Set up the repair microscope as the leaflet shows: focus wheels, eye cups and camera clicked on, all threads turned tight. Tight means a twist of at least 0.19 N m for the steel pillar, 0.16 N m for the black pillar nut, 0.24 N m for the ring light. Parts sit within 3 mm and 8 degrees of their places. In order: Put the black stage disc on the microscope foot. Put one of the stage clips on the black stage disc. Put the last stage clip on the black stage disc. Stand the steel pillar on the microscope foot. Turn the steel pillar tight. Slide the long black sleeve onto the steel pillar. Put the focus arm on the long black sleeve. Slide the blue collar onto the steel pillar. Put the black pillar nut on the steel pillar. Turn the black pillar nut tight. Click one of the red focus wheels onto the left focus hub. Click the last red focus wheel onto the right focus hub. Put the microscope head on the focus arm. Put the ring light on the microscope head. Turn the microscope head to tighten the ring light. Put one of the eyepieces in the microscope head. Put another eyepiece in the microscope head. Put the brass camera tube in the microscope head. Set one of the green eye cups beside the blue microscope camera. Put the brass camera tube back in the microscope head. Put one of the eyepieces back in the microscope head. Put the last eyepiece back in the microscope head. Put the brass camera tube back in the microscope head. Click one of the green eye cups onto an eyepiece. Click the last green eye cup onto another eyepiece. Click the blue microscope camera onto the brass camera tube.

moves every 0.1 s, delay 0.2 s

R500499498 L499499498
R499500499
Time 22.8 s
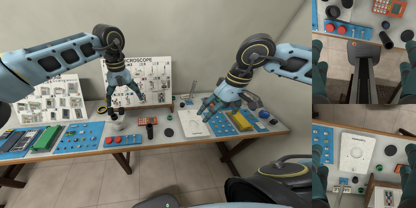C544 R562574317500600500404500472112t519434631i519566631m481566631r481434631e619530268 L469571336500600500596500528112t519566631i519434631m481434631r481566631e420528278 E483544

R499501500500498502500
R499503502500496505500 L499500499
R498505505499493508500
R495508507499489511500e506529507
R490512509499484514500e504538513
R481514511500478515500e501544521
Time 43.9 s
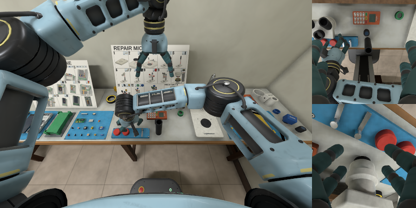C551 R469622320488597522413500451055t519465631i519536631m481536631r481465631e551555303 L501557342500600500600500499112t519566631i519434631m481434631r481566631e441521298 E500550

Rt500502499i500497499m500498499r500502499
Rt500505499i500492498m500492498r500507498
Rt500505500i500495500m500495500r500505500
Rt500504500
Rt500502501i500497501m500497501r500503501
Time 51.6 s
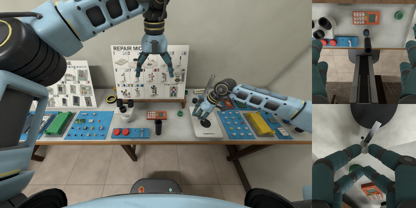C551 R562626336475597501471494405007t519490631i519513631m481505630r481494630e617557273 L501557342500600500600500499112t519566631i519434631m481434631r481566631e441521299 E500550

R499507499e498499503
R499504499
hold
hold
R500500499
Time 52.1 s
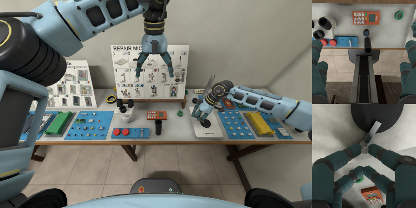C551 R562630336475597499471492405007t519490631i519513631m481505630r481494630e616557274 L501557342500600500600500499112t519566631i519434631m481434631r481566631e441521298 E500550

Rt500509496i500482491
hold
Rt500507497i500486494m500490495r500510495 Lt500494500i500506500m500506500r500494500
Rt500503499i500496499m500497499r500503499 Lt500488500i500512500m500512500r500488500
Rt500499500i500502501m500501500r500499500 Lt500488500i500512500m500512500r500488500
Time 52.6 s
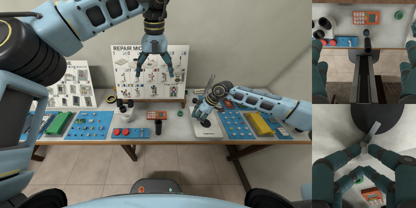C551 R562630336475597499471492405006t519490631i519512631m481505630r481494630e616557274 L501557342500600500600500499112t519566631i519434631m481434631r481566631e441521299 E500550

Rt500497500i500504500m500503500r500497500 Lt500489500i500511500m500511500r500489500
Rt500496500i500505500m500505500r500495500 Lt500489500i500511500m500511500r500489500
R499499499t500491499i500509499m500511500r500489500 Lt500489500i500511500m500511500r500489500
Rt500494500i500505500m500511501r500490501 Lt500489500i500511500m500511500r500489500
Ri500502500r500492501 Lt500489500i500511500m500511500r500489500
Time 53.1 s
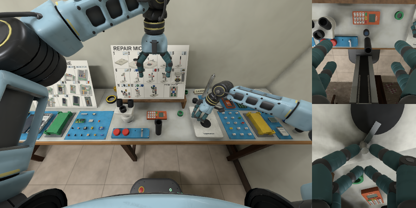C551 R563630336475597499471492405014t519486631i519516631m481509630r481491630e616557274 L501557342500600500600500499083t519549631i519450631m481450631r481550631e441521299 E500550

Lt500489500i500511500m500511500r500489500
Rm500502500 Lt500495500i500510500m500510500r500490500
Lt500496500i500505500m500505500r500495500
Lt500497499i500504499m500504499r500496499
Lt500488498i500515497m500515497r500485497
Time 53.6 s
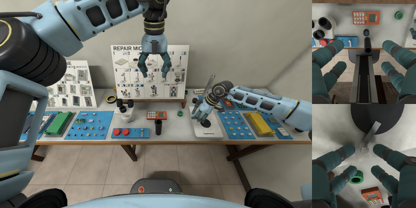C551 R562630336475597499471492405024t519480631i519520631m481519631r481481631e616557274 L501557342500600500600500499051t519533631i519466632m481466632r481534632e441521298 E500550

Lt500496499i500507499m500507499r500493499
R499497499 Lt500503500i500498500m500498500r500502500
R501489499 Lt500506501
R504478499500501499500 Lr500505501
R507461499500503499500
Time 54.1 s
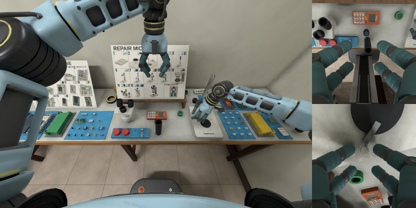C551 R562630336475597499471492405024t519480631i519520631m481520631r481481631e616557274 L501557342500600500600500499036t519527630i519475630m481475630r481525630e441521298 E500550

R505447499500506499500
R487446495501508499500
R464454491501510499500
R444467487501512498500
R433477486501514498500e480490527
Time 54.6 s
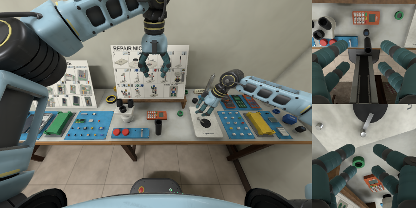C551 R563613336476597502465493406024t519480631i519520631m481520631r481481631e618552271 L501557342500600500600500499045t519531631i519470631m481470631r481530631e441521299 E500550

R429485484501515499500e473488532
R428487483501515500500e468489534
R428487483501515500500
R428487483502516500500
R427488483502516500500
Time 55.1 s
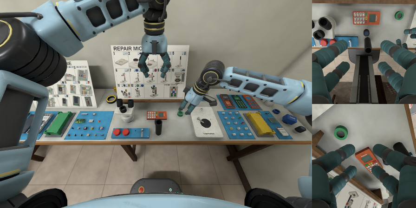C551 R536603331480598508446496416024t519480631i519520631m481520631r481481631e610547282 L501557342500600500600500499045t519531631i519470631m481470631r481530631e441521298 E500550

R427489483502516500500
R427494483502516501500
R428501483502515501500
R432516484502514501500
R440530486503513501500e440507512
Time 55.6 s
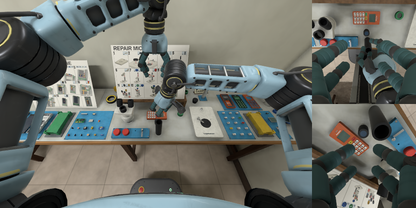C551 R504598324484598515428499431024t519480631i519520631m481520631r481481631e587543298 L501557342500600500600500499045t519531631i519470631m481470631r481530631e441521298 E500550

R454546489503512502500
R469554492502510502500
R484550495501507502500
R494539498501504501500
R499523499501502501500
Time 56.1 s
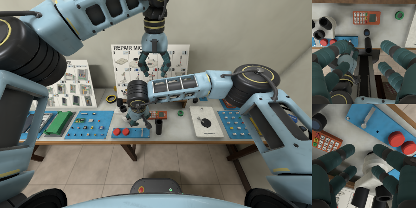C551 R480611319488597521415501447024t519480631i519520631m481520631r481481631e563546304 L501556342500600500600500499045t519531631i519470631m481470631r481530631e442521298 E500550

hold
hold
hold
hold
hold
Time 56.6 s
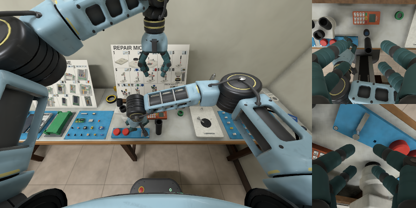C551 R478622319487597523413500450024t519480631i519520631m481520631r481481631e560551304 L501556342500600500600500499045t519531631i519470631m481470631r481530631e442521298 E500550

hold
R502500499 L500499497
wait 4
R501502501
R503504502500501500500
R505509503
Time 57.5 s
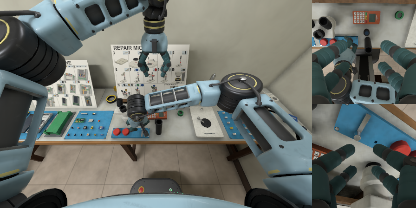C551 R479622319487597522413500450024t519480631i519520631m481520631r481481631e560551304 L501556342500600500600500499045t519531631i519470631m481470631r481530631e441521298 E500550

R506514503500501500500
R505517502
R503517502
R502513500
R501508500
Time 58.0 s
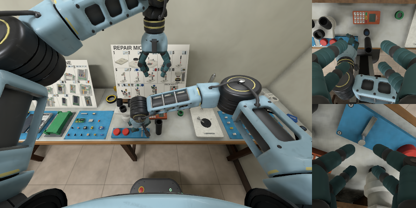C551 R481627320487597522413500451024t519480631i519520631m481520631r481481631e561554304 L501556342500600500600500499045t519531631i519470631m481470631r481530631e441521298 E500550

R500503499
R500501499
hold
hold
Rt500505500i500495500m500495500r500505500
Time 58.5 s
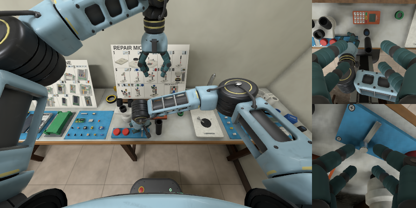C551 R481630321488597523413500451024t519480631i519520631m481520631r481481631e561556304 L501556342500600500600500499045t519531631i519470631m481470631r481530631e441521298 E500550

hold
Rt500505500i500495500r500505500
Rt500505500i500495500m500495500r500505500
Rt500505500i500495500m500495500r500505500
Rt500505500i500495500m500495500r500505500
Rt500499500i500500499m500495500r500505500
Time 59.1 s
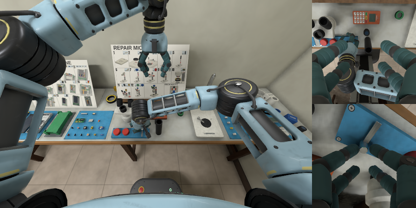C551 R481630321488597522413500451012t519486631i519515631m481514631r481486631e561556304 L501556342500600500600500499045t519531631i519470631m481470631r481530631e441521298 E500550

Rt500499500m500495500r500505500
Ri500500499m500495500r500505500
Rt500502500i500499500m500499500r500501500
Rt500506498i500493498m500495497r500506497
Rt500510496i500487495m500489494r500512493
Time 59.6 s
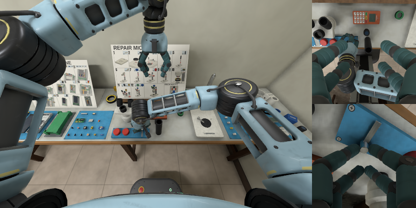C551 R481630321488597522413500451011t519487632i519514631m481507631r481493631e561556304 L501556342500600500600500499045t519531631i519470631m481470631r481530631e441521298 E500550

Rt500511495i500484493m500485492r500515492
Ri500484493m500486493
Ri500484493r500514493
hold
R500495499
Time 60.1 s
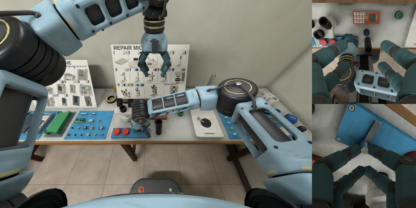C551 R481630321488597523413500451007t519490631i519512631m481506630r481495630e561556304 L501556342500600500600500499045t519531631i519470631m481470631r481530631e441521298 E500550

R500486499
R500473499500501500500
R501458499500502500500
R504445497500504500500e506473500
R508433494500506500500e509467499
R518433487499508500500e518466497
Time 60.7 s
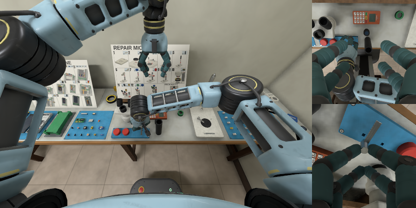C551 R481622321488597523412500452007t519490631i519512631m481506630r481495630e562552304 L501556342500600500600500499045t519531631i519470631m481470631r481530631e441521298 E500550

R533443478499510499500e530470494
R547462472499511499500e542479491
R558483471499512499500e551492488
R564499474499512499500e558528487
R571507482499513499500e562552481 L501499499e503504501
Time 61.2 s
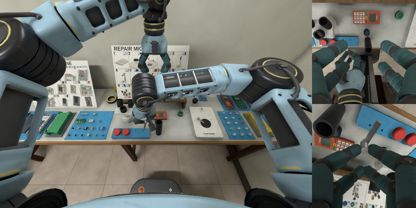C551 R491598314490597524407500463007t519490631i519512631m481506630r481495630e573539302 L501557342500600500600500499045t519531631i519470631m481470631r481530631e441521298 E500550

R575510492499514499500e566549471 Le502500501
R578510501499515499500e566530459
R578510507499515498500e563515451
R577510513499516498500
R575509519500516498500
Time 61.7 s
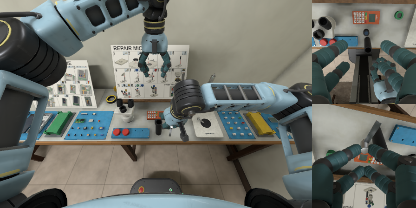C551 R522599308494597524402499482007t519490631i519512631m481506630r481495630e600553291 L501557342500600500600500499045t519531631i519470631m481470631r481530631e441521298 E500550

R573508526500515499500
R571508531500514499500
R569507536501514499500
R567509539501514499500
R564514541501513499500
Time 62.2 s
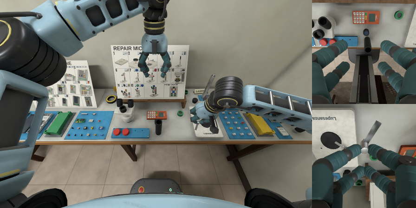C550 R554603317500597524400499504007t519490631i519512631m481506630r481495630e621554267 L501557342500600500600500499045t519531631i519470631m481470631r481530631e441521299 E500550

R559523540501511499500
R550537534501510498500
R538546525502508498500
R523545514502506499500
R511535505
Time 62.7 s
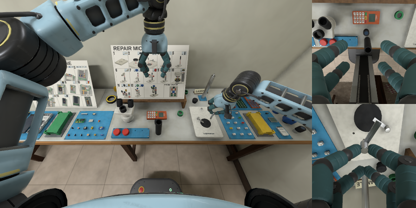C550 R582611334505597524403499522007t519490631i519512631m481506630r481495630e624555259 L501557342500600500600500499045t519531631i519470631m481470631r481530631e441521299 E500550

R503520501501502499500i500483492
R500508499
hold
hold
hold
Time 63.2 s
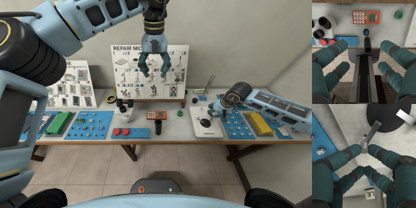C551 R588624338507597525404500528007t519490631i519512630m481506630r481495630e623559260 L501557342500600500600500499045t519531631i519470631m481470631r481530631e441521299 E500550

hold
R499499499
R498499499e499497503
hold
hold
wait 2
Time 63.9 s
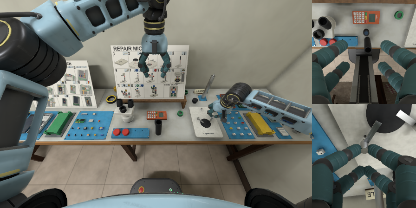C551 R588625338508597525404501528007t519490631i519512630m481506630r481495630e624558260 L501557342500600500600500499045t519531631i519470631m481470631r481530631e441521299 E500550

R499499500500501501500
R499500500499501501500
R499502500499502502500
R500505500498503502500
R500507500
R499509500499502501500
R499510500
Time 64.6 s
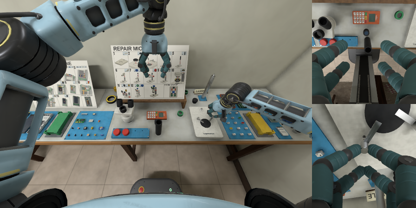C551 R588626338506597523405499530007t519490631i519512630m481506630r481495630e623558261 L501557342500600500600500499045t519531631i519470631m481470631r481530631e441521299 E500550

R499509499500500501500
R499507499
R499504499
hold
hold
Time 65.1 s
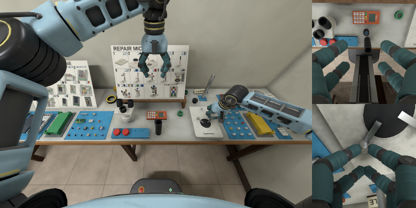C551 R588630338505597522405498532007t519490631i519512630m481506630r481495630e623560261 L501557342500600500600500499045t519531631i519470631m481470631r481530631e441521299 E500550

hold
Rt500505499i500491497m500493497r500507497 L490502495
R499498498t500501500i500501500m500499500r500499500 L480505490
R498488496t500498500i500502500m500502500r500498500 L463510484
R495475495500497499500t500496500i500504500m500504500r500496500 L450514479
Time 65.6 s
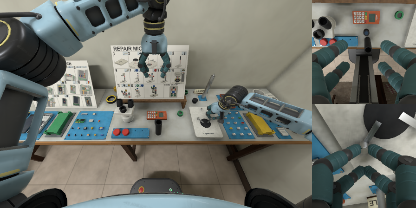C550 R588630338505597522405497532007t519489631i519512630m481506630r481495630e623560262 L501557341500600500600500499045t519531631i519470631m481470631r481530631e440521299 E500550

R483458497498488497500t500489500i500510500m500513500r500487500 L441516474
R469447501496478496500t500486500i500514500m500517500r500483500 L437517471
R455444506494467494500t500490499i500508500 L437518471
R446447511493461494500t500496500m500508500e476490544 L440517474
R443452515492457494500r500496500e469489549 L451514479
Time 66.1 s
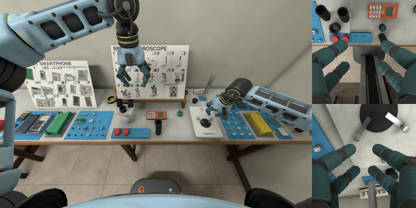C550 R583618338505598521402500520027t519479631i519522631m481517631r481483631e623557263 L480563333500600501600500499045t519531631i519470631m481470631r481530631e415525294 E500550

R444457516492455494500e464487549 L464510484
R445460515492455495500e461485546 L480506490
R446461515493455496500 Le494501494
R445460516493455498500
R444459516494455499500
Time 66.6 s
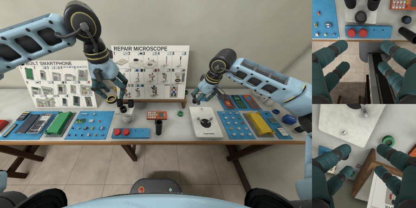C550 R560597344503599511410508456035t519475631i519525631m481525631r481475631e610552283 L461569325500600501600500499045t519531631i519470631m481470631r481530631e398530284 E500550

R441459516494457499500
R441459516495461500500
R450465513497471500500e445473517
R463473509499481501500
R480484505500490501500
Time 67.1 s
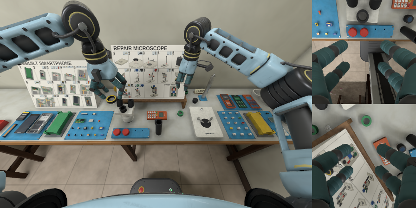C551 R534579352501600501457501410035t519475631i519525631m481525631r481475631e586543298 L460569324500600500600500499045t519531631i519470631m481470631r481530631e397530284 E500550

hold
hold
R501500499 L501499499
hold
hold
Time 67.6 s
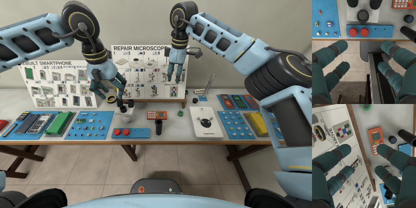C551 R524572355500600499474499403035t519475631i519525631m481525631r481475631e575537301 L460569324500600500600500499045t519531631i519470631m481470631r481530631e397530284 E500550

hold
R502500499
hold
hold
hold
hold
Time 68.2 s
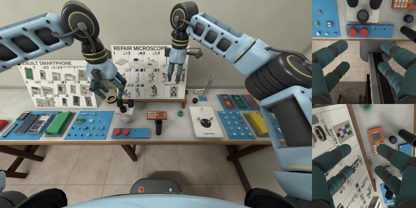C551 R525572355500600500474500404035t519475631i519525631m481525631r481475631e576537301 L460569324500600500600500499045t519531631i519470631m481470631r481530631e397530284 E500550

B501497500
B505489500
B511478500
B517467500
B521457499
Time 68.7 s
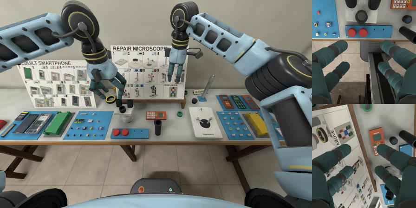C550 R525572355500600500474500403035t519475631i519525631m481525631r481475631e576537301 L461569325500600500600500499045t519531631i519470631m481470631r481530631e398530284 E500550

B524450499
B526446499
B528444500
B527444500
B526447499
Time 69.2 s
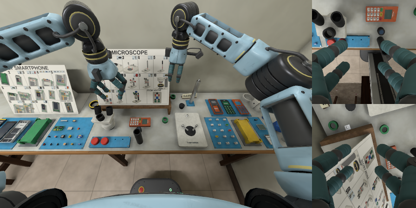C551 R525573355500600500474500404035t519475631i519525631m481525631r481475631e572537299 L460569324500600500600500499045t519531631i519470631m481470631r481530631e394529282 E500550

B523453499
B519461499
B514470500
B509481500
B504492500
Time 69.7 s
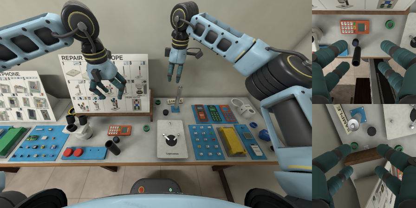C551 R524573355499600500474499404035t519475631i519525631m481525631r481475631e573537299 L460569324499600500600501499045t519531631i519470631m481470631r481530631e394529282 E500550

hold
hold
hold
hold
hold
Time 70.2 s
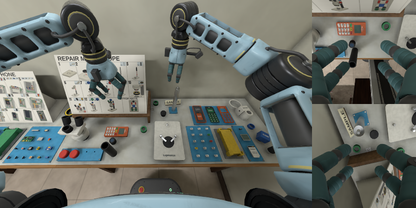C550 R525572355500600500474500403035t519475631i519525631m481525631r481475631e576537301 L460569324500600500600500499045t519531631i519470631m481470631r481530631e398530284 E500550

hold
hold
hold
R500505499
R500511499
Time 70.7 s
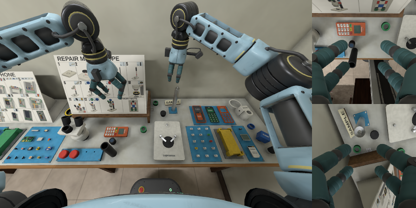C551 R525572355500600500474500404035t519475631i519525631m481525631r481475631e576537301 L460569324500600500600500499045t519531631i519470631m481470631r481530631e397530284 E500550

R500516499
R500516498
R500511498
hold
hold
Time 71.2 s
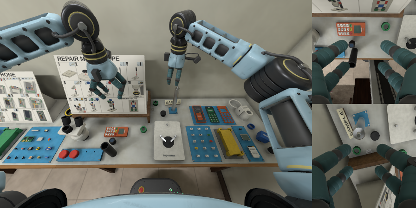C551 R524578355500600500474500404035t519475631i519525631m481525631r481475631e576539301 L460569324500600500600500499045t519531631i519470631m481470631r481530631e397530284 E500550

hold
R502502500
R504505501
R506511502
R507517502
R506522502
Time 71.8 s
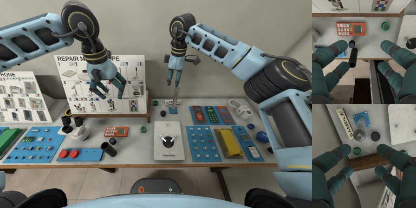C551 R525580355500600500474500404035t519475631i519525631m481525631r481475631e577540301 L460569324500600500600500499045t519531631i519470631m481470631r481530631e397530284 E500550

R504525501501500500500
R503525500
R502522499
R501515499
R500509499
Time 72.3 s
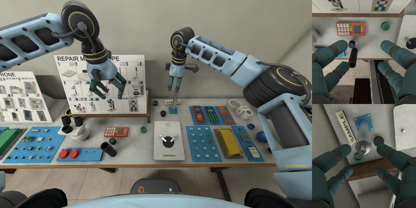C551 R527590356500600500474500404035t519475631i519525631m481525631r481475631e579545301 L460569324500600500600500499045t519531631i519470631m481470631r481530631e397530284 E500550

R500504499
hold
hold
hold
Rt500512500i500489500m500489500r500511500
hold
